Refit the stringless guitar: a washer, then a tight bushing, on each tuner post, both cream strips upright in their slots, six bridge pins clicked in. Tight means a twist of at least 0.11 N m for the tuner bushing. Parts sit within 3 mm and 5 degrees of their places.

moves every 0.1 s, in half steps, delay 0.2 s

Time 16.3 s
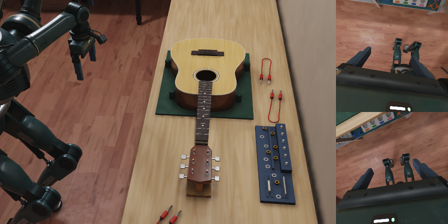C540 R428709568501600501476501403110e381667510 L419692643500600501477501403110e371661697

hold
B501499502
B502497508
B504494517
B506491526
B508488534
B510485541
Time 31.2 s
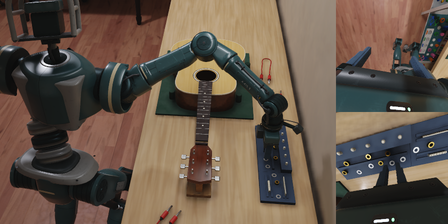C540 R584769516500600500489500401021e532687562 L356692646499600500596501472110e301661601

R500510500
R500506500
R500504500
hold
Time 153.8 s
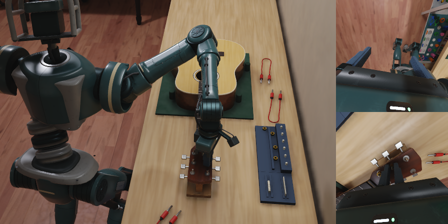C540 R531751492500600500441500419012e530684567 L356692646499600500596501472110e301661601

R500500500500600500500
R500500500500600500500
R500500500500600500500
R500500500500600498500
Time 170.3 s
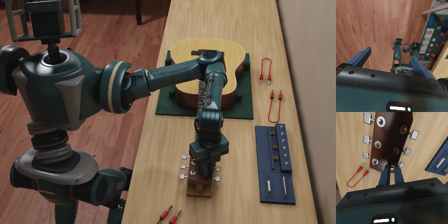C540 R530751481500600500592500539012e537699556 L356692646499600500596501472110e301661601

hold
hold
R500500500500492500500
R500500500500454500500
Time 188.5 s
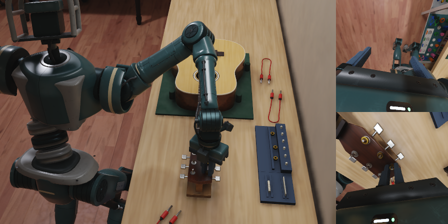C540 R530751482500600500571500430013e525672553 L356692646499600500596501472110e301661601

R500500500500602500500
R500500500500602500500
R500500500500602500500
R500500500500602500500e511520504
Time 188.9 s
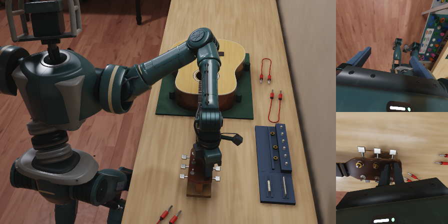C540 R530751482500600500502500400013e530679555 L356692646499600500596501472110e301661601

R500500500500602500500
R500500500500602500500
R500500500500602500500
R500500500500602500500
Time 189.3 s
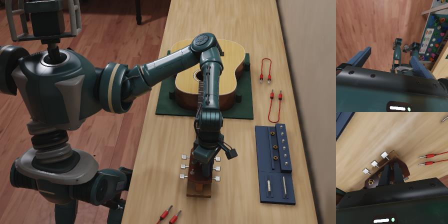C540 R530751482500600500432500427013e532685556 L356692646499600500596501472110e301661601

R500500500500602498500
R500500500500602498500
R500500500500602500500
R500500500500596500500
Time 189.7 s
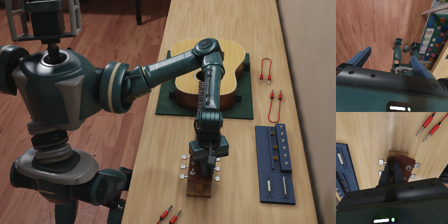C540 R530751482500600500400500495013e534689557 L356692646499600500596501472110e301661601

R500500500500562500500
hold
hold
hold
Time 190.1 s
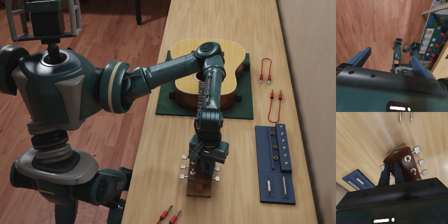C540 R530751482500600500408500540013e535692557 L356692646499600500596501472110e301661601

R500500500500502500510
R500500500500502500506
hold
hold
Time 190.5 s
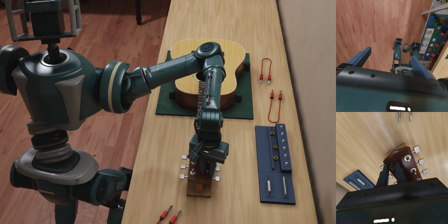C540 R530751482500600500409500541022e535692557 L356692646499600500596501472110e301661601

hold
hold
R500480500
R505464503
R521462516
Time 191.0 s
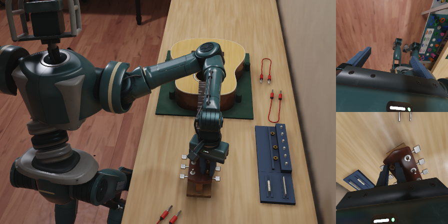C540 R530749482500600500409500541019e535692557 L356692646499600500596501472110e301661601

R542470531500496500500
R561486546500478500500e485482541
R571502554500458500500e482480546
R576512557500442500500
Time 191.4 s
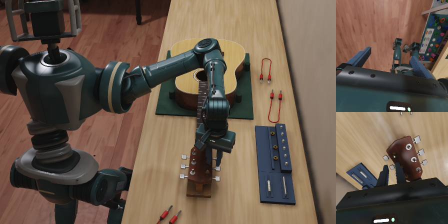C540 R538743488500600500406500534019e533689563 L356692646499600500596501472110e301661601

R578516557500432500500
R578520557502430500500
R576524557502428500500
R575526555500428500500
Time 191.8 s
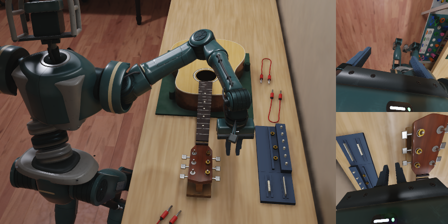C540 R555747500499600500401499487019e530687571 L356692646499600500596501472110e301661601

R575528555500430498500
R575528555500430498500e497498505
R573530556500430500500
R573532556500430500500
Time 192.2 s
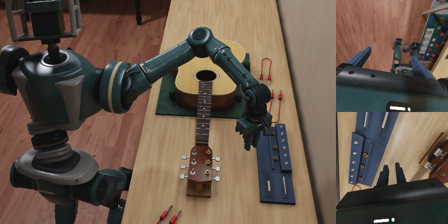C540 R570752511500600500418500443019e529688574 L356692646499600500596501472110e301661601

R573534552500430500500
R566532549502434500500
R557530542502442500500
R542524531500456500500e509512484
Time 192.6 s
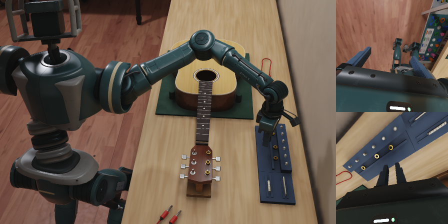C540 R588760524499600500465500406019e531691572 L356692646499600500596501472110e301661601

R528518519500470498500
R514510510502484498500
hold
R500500502500500500500
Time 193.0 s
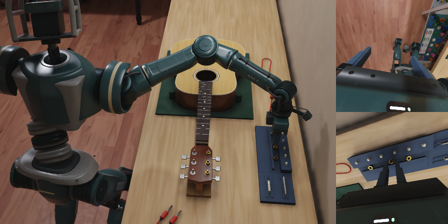C540 R594764529500600500489500401019e533693569 L356692646499600500596501472110e301661601

hold
R500500500
R500508498
R500518498
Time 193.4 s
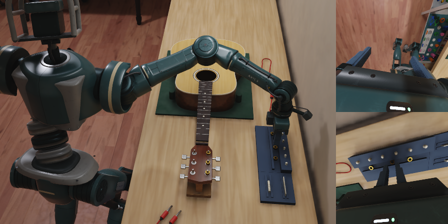C540 R594764529500600500489500401019e533693569 L356692646499600500596501472110e301661601

R500520500
R500514500
R502510500
R502510500
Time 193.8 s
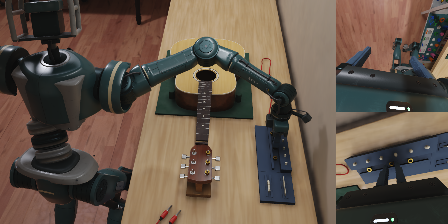C540 R594767529500600500489500401019e533695569 L356692646499600500596501472110e301661601

R502510500
R502508500
R502508500
R502508500
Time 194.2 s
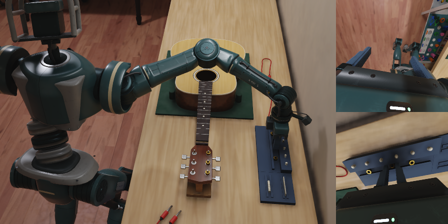C540 R595769529500600500489500401019e534696569 L356692646499600500596501472110e301661601

R502510500
R500510500
hold
R500504500
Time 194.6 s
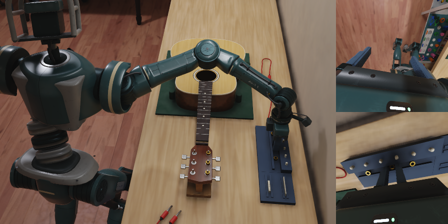C540 R595771529500600500489500401019e534697569 L356692646499600500596501472110e301661601

hold
hold
hold
R500500500500500500481
hold
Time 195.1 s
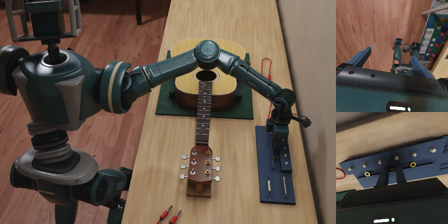C540 R595772529500600500489500401019e534697569 L356692646499600500596501472110e301661601

hold
hold
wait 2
R500482500
R496464499
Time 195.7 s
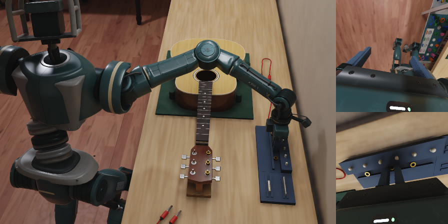C540 R595772529500600500489500401013e534697569 L356692646499600500596501472110e301661601

R483450495
R468442490500498500500e481456516
R448438483500486500500
R431440476500472500500
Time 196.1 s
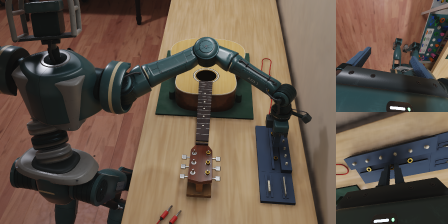C540 R592763528500600500489500401013e531691571 L356692646499600500596501472110e301661601

R420448472500462502500
R413454471498456502500
R411460470498454502500e461444511
R409464470500454502500
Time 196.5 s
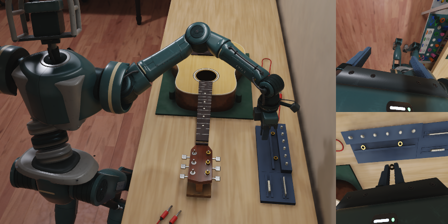C540 R577751523500600500512500401013e524679576 L356692646499600500596501472110e301661601

R407470468500454502500
R407474468498452502500
R407478468498452502500
R406480467500452500500e457450486
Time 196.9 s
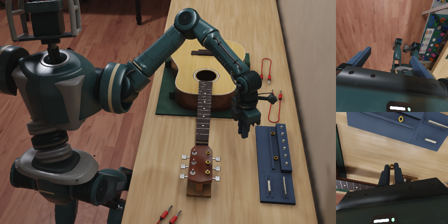C540 R557744516500600500545500411013e515668577 L356692646499600500596501472110e301661601

R404486467500454500500e456450480
R405492469498454502500e457456477
R411502472498456502500e470468481
R422510474498462502500e487486486
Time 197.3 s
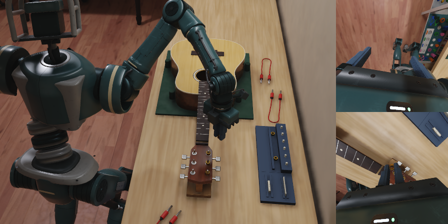C540 R536740509501600501573500432013e505657573 L356692646499600500596501472110e301661601

R445518480498470502500e498494488
R469520487498478502500e501496486
R487514494
R498504498500498500500
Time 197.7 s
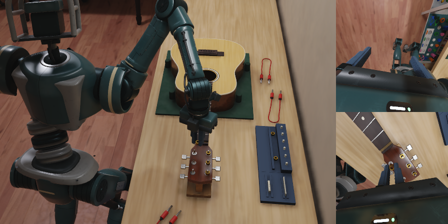C540 R522742505500600500589500453013e504654570 L356692646499600500596501472110e301661601

hold
hold
R500512498
R500522498
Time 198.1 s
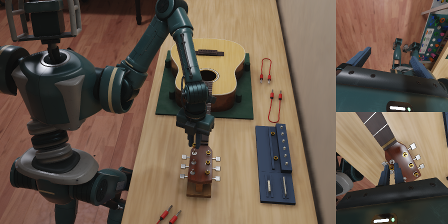C540 R521743504500600500590500456013e504654569 L356692646499600500596501472110e301661601

R500522498
R500516500
R500512500
R500510500
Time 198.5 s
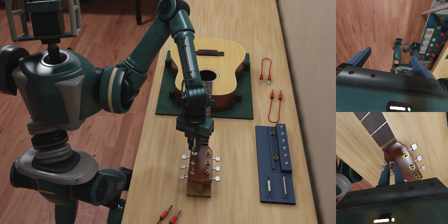C540 R521748504500600500590500456013e505654567 L356692646499600500596501472110e301661601

R500508500
R500508500
R500506500
R500504500
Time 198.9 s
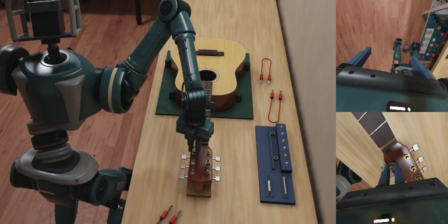C540 R521750504500600500590500456013e506655566 L356692646499600500596501472110e301661601

R500502500
hold
hold
R500500500500544500500
R500500500500590500500
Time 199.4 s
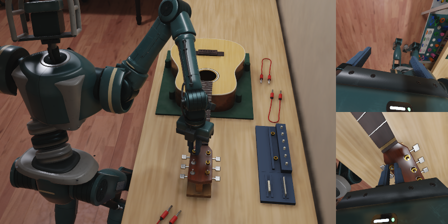C540 R521750504500600500590500456013e506655566 L356692646499600500596501472110e301661601

R500500500500606500500
R500500500500608500500
R500500500500608500500e531542523
R500500500500606500500
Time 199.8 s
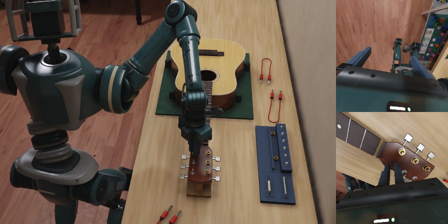C540 R521750504500600500546500411013e514664572 L356692646499600500596501472110e301661601

R502500500500606500500
R502500500500608500500
R502500500500608500500
R502500500500608500500
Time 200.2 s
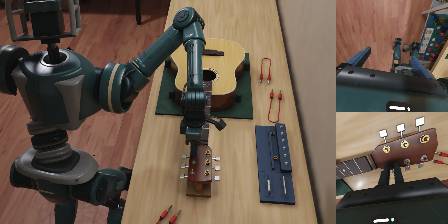C540 R521750504500600500467500406013e520674576 L356692646499600500596501472110e301661601

R502500500500608498500
R502500500500608498500
R502500500500606500500
R502500500500606500500e511528504
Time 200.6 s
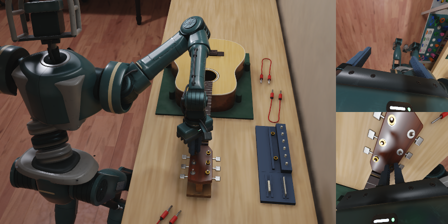C540 R521750504500600500408500460013e525683578 L356692646499600500596501472110e301661601

R502500500500608498500
R502500500500608498500
R502500500500608500500
R502500500500608500500
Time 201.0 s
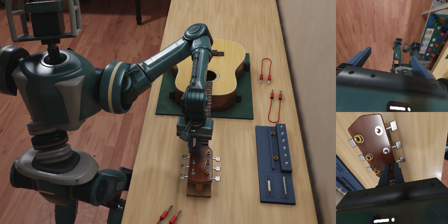C540 R521750504500600500408500539013e528689579 L356692646499600500596501472110e301661601

R502500500500608498500
R502500500500608498500
R502500500500608500500
R502500500500606500500
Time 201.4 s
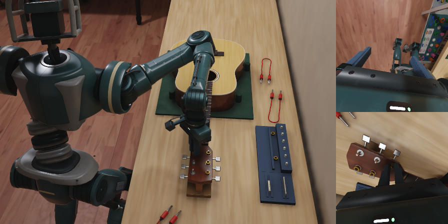C540 R521751504500600500466500594013e530696579 L356692646499600500596501472110e301661601

R502500500500606498500
R502500500500608498500
R502500500500608500500
R502500500500600500500
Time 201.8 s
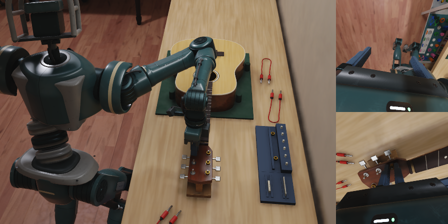C540 R521751504500600500545500589013e531701578 L356692646499600500596501472110e301661601

R502500500500562498500
R502500500500522500500
R502500500500504500500
hold
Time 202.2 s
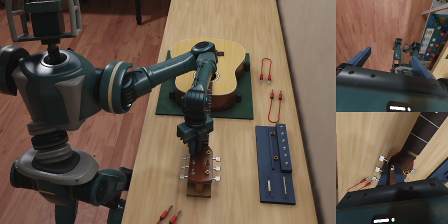C540 R521751504500600500587500550013e532704578 L356692646499600500596501472110e301661601

R502500500500498500510
R502500500500498500506
R500500500500492500500
R498500500500456498500
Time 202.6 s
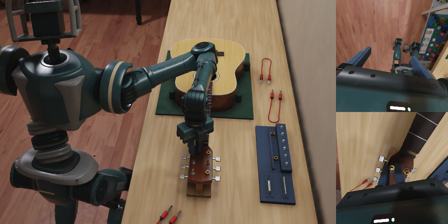C540 R521751504500600500587500549022e532704578 L356692646499600500596501472110e301661601

R500500500500418500500
R500500500500402500500
R500500500500398500500
R498500500498398500500
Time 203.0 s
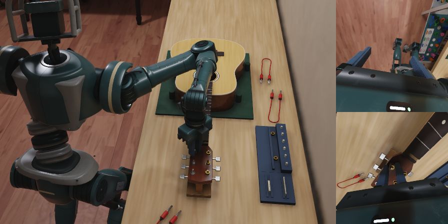C540 R521751504500600500560500580019e531701578 L356692646499600500596501472110e301661601

R500498500498398500500
R500498500500398500500
R500500500500398502500
R500502500500398502500
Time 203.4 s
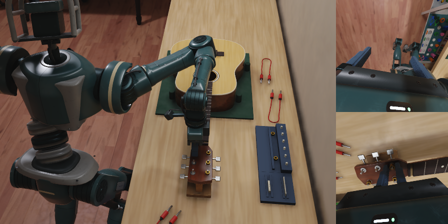C540 R521750504500600500487500599019e530696579 L356692646499600500596501472110e301661601

R500500500500398500500
R500498500500398500500
R500500500500398500500e488466500
R500500500500398500500
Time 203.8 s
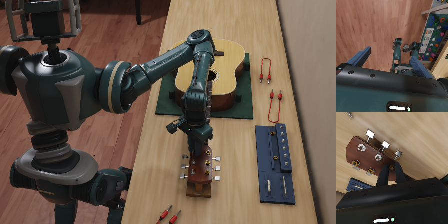C540 R521750504500600500421500562019e528690579 L356692646499600500596501472110e301661601

R498500500500398500500
R500500500500398500500
R500500500498398500500
R500500500498398500500
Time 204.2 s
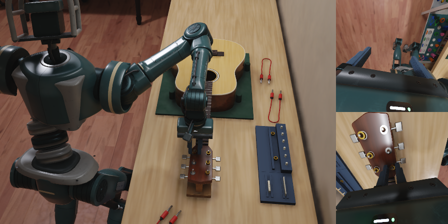C540 R521750504500600500401500489019e525683578 L356692646499600500596501472110e301661601

R500500500500398502500
R500500500500398502500e480460490
R500500500500398500500
R498500500500398500500
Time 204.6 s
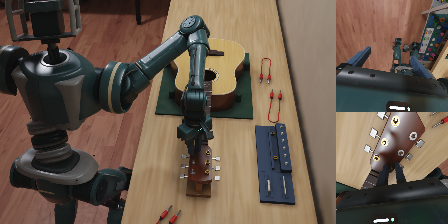C540 R521750504500600500437500423019e521675576 L356692646499600500596501472110e301661601

R500500500500398500500
R500500500500400500500
R500498500498400500500
R500500502498398500500e466456480
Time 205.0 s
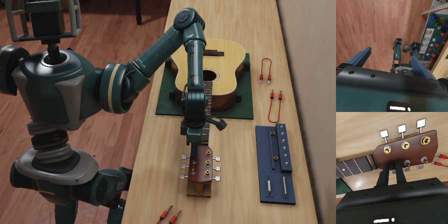C540 R521751504500600501509501400019e516667573 L356692646499600500596501472110e301661601

R500500502500404500500
R500500500500440500500
hold
hold
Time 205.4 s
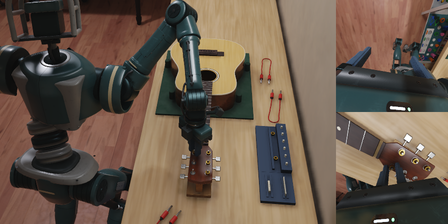C540 R521750504500600500572500430019e510659569 L356692646499600500596501472110e301661601

hold
R498500500500500500481
hold
R500500500
